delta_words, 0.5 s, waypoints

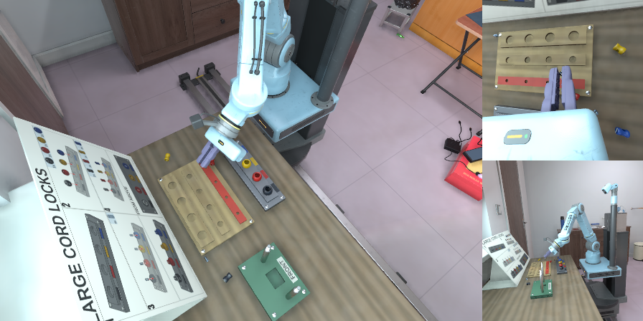R -73 626 393, -56 62 -55, -70 1 72, 5. Base. Camera 695, 3 85 53, 100 -4 0

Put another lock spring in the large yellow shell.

R right 104 up 3 away 24 ccw 12 close 2 B500500500
